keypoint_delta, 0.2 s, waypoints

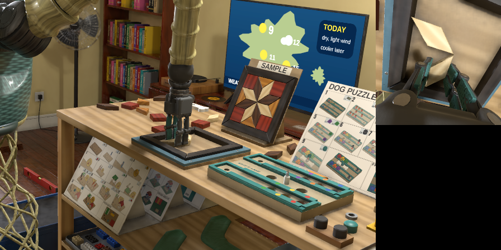R -1 546 1695, 1 100 0, 64 0 -77, 37. Base. Camera 1486, 2 28 96, 100 -7 0

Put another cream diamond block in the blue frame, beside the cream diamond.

R500500500523501471475501528 B500500500
